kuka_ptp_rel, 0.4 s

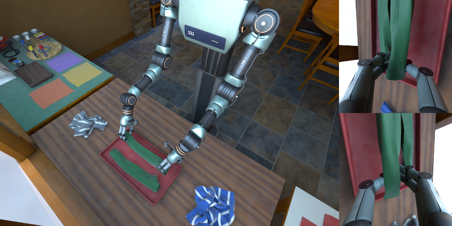R joints 18 -3 63 19 -47 -14, 634 -145 854, 55 29 -78, 82 -1 57, 1, tips 0 -8 144, 12 9 146, -12 10 146. L joints 19 -4 62 19 -47 -15, 638 136 856, 55 -30 -78, -82 1 -58, 5, tips 0 11 145, 12 -11 146, -12 -12 146. Torso joints 867. Base. Camera 870 360 1724, -49 -38 -78, -61 79 0

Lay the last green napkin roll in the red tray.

R: PTP_REL {A1 2.10, A2 0.11, A3 -5.69, A4 1.52, A5 3.53, A6 -2.02}
R: GRIP(0.5)
L: PTP_REL {A1 2.33, A2 0.11, A3 -5.84, A4 1.31, A5 3.32, A6 -1.60}
L: GRIP(0.0)
